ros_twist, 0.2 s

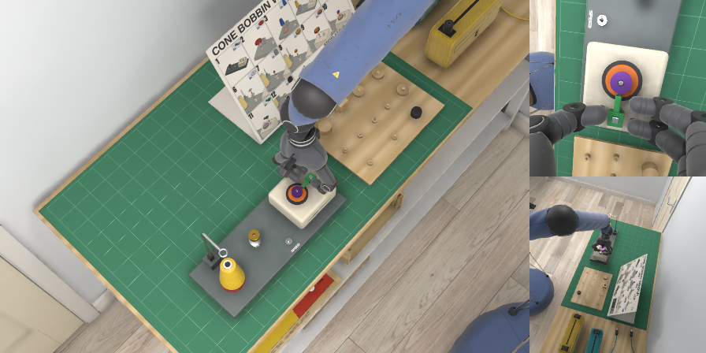R 783 -133 937, -9 7 -99, 93 -36 -11, 24, tips 0 -24 159, 15 22 160, -15 23 160. Base. Camera 603 506 2366, 18 -39 -90, -95 -30 -6

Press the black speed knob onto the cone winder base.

twist: {linear: {x: -0.005, y: -0.006, z: 0.021}, angular: {x: -0.02, y: -0.04, z: -0.02}}
gripper: {position: 0.027}
thumb: {thumb_x: 0.000, thumb_y: -0.011, thumb_z: 0.000}
index: {index_x: 0.000, index_y: 0.016, index_z: 0.000}
middle: {middle_x: 0.000, middle_y: 0.017, middle_z: 0.000}
cmd_vel: {linear: {x: 0.000, y: 0.000}, angular: {z: 0.00}}
